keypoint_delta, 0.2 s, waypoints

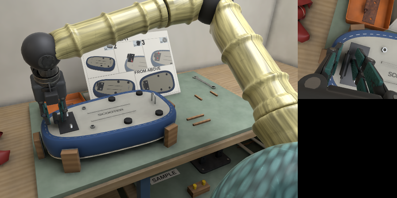R -286 378 609, -16 93 32, 90 1 44, 32. Camera 521, 0 47 88, 100 0 0

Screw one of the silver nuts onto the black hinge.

R500488500
